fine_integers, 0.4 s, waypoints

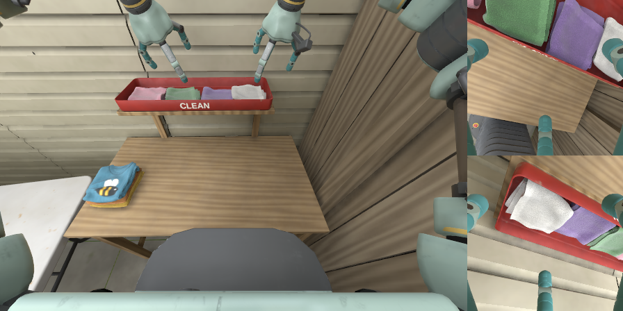R 638 -106 528, 36 11 -93, -3 99 11, 122, tips 0 -69 147, 60 34 147, -60 34 147. L 632 180 536, 46 -13 -88, 73 -50 46, 122, tips 0 69 147, 60 -35 147, -60 -35 147. Base. Head 0 48. Camera 106 1 700, 67 0 -75, 0 -100 0
63841,-10584,52841,-101,27685,1594,12205,0,-6911,14677,5978,3440,14696,-5986,3433,14685,63188,18014,53587,24110,13264,4993,12249,0,6941,14681,5969,-3464,14673,-6009,-3456,14676,0,0,0,2,8382

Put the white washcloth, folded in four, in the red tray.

63089,-10033,52964,-101,27697,1610,13546,0,-7692,14675,6527,3820,14698,-6535,3813,14687,61960,20084,53780,23896,13124,5396,13441,0,7649,14680,6645,-3815,14676,-6542,-3733,14678,1,-3,-4,5,8383
